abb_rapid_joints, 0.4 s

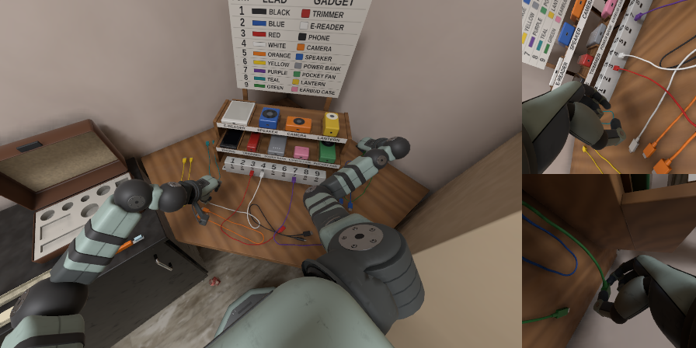R joints 42 22 -98 92 -4 87 73, 318 -725 882, -1 -56 -83, 100 -1 0, 5, tips 15 26 90, 15 50 92, 6 37 53, -9 36 47. L joints 66 13 118 97 66 33 -98, 485 -104 900, 18 -4 -98, -42 90 -11, 11, tips 14 -22 91, 14 -56 92, 6 -36 62, -9 -34 55. Torso joints 710. Base. Head -35 51. Camera 122 -53 1436, 51 -35 -79, -57 -82 0
T_ROB_R: MoveAbsJ [41.6,22.1,-98.4,91.7,-3.9,86.5,73.1], vmax, fine, tool0;
T_ROB_R: g_MoveTo 5.5;
T_ROB_R: Set_thumb [14.7,25.5,90.3];
T_ROB_R: Set_index [15.0,49.9,91.9];
T_ROB_R: Set_middle [5.5,37.3,53.0];
T_ROB_R: Set_ring [-8.9,36.4,47.0];
T_ROB_L: MoveAbsJ [66.2,12.5,117.6,96.6,66.2,33.5,-98.0], vmax, fine, tool0;
T_ROB_L: g_MoveTo 11.3;
T_ROB_L: Set_thumb [14.4,-22.4,90.6];
T_ROB_L: Set_index [14.4,-56.1,92.0];
T_ROB_L: Set_middle [5.5,-36.4,61.9];
T_ROB_L: Set_ring [-8.6,-33.7,55.2];
Set_torso [709.5];
Set_base [0.0,0.0,0.0];
Set_head [-34.7,51.5];

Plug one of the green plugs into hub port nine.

T_ROB_R: MoveAbsJ [41.6,22.3,-98.4,91.1,-3.9,86.1,73.2], vmax, fine, tool0;
T_ROB_R: g_MoveTo 0.0;
T_ROB_R: Set_thumb [15.0,32.6,87.4];
T_ROB_R: Set_index [16.5,42.0,87.3];
T_ROB_R: Set_middle [5.5,37.5,53.2];
T_ROB_R: Set_ring [-8.8,35.6,47.6];
T_ROB_L: MoveAbsJ [66.2,12.3,117.5,96.1,66.0,33.5,-98.3], vmax, fine, tool0;
T_ROB_L: g_MoveTo 12.0;
T_ROB_L: Set_thumb [14.5,-22.1,90.5];
T_ROB_L: Set_middle [5.5,-36.6,61.1];
T_ROB_L: Set_ring [-8.6,-33.7,55.3];
Set_base [-59.1,81.1,0.2];
